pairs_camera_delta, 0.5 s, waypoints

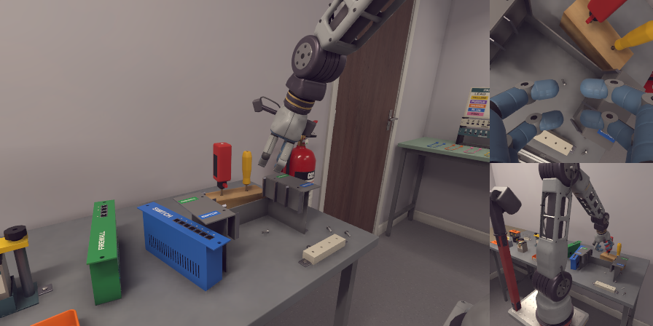R 62 1 642, -31 78 55, 25 -49 84, 20, tips 18 -19 130, 18 17 130, -18 17 130, -18 -17 130. Base. Camera 377, 3 -96 -27

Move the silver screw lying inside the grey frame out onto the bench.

position x=-34 y=+131 z=+66 rotation rx=-5.5 ry=-18.1 rz=-13.1 grip=-2 thumb thumb_x=+0 thumb_y=+2 thumb_z=+0 index index_x=+0 index_y=+0 index_z=+0 middle middle_x=+0 middle_y=+0 middle_z=+0 ring ring_x=+0 ring_y=+0 ring_z=+0 | base forward=+0 left=+0 turn_left=+0.0
